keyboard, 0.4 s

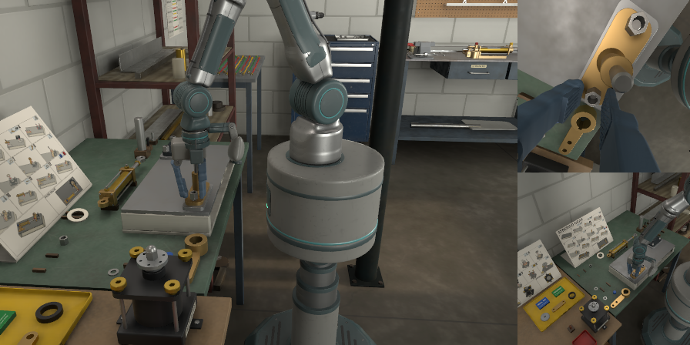R -156 511 1007, 0 100 1, 99 0 16, 28. Base. Camera 1441, 0 41 91, 100 0 0

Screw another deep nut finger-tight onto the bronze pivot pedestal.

> a7 f3 w6 q48 l1
